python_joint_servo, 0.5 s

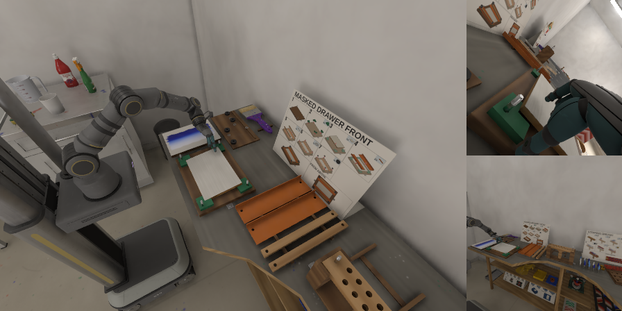R joints -7 50 16 78 -65 91 133, 536 -23 48, -1 -38 -92, -1 -92 38, 56, tips 13 -7 104, 12 85 105, 6 37 63. Torso joints 512. Base. Camera 328 -719 703, 29 65 -71, 89 -45 -5
arm.servo_j([-0.119, 0.869, 0.275, 1.367, -1.140, 1.584, 2.330])
arm.gripper.move(0.056)
arm.move_thumb(0.013, -0.007, 0.104)
arm.move_index(0.012, 0.085, 0.105)
arm.move_middle(0.006, 0.037, 0.063)
torso.move(0.512)
base.move(0.000, 0.000, 0.000)

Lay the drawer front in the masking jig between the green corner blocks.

arm.servo_j([-0.118, 0.899, 0.270, 1.315, -1.151, 1.583, 2.307])
arm.move_thumb(0.013, -0.007, 0.105)
arm.move_index(0.012, 0.086, 0.105)
